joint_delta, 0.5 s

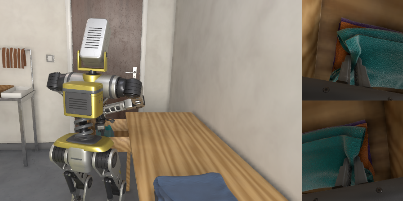R joints 64 -2 -107 82 -122 77 -15, 343 66 689, 12 -7 -99, -94 -34 -9, 9. L joints 65 19 -92 52 85 -66 -38, 527 132 689, -5 -13 -99, -94 -33 9, 9. Torso joints 375. Base. Camera -1101 -529 1363, 96 17 -24, 19 -98 5

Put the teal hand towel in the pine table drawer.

R498500498500497498501527 L497492502483501501485527 B500500500
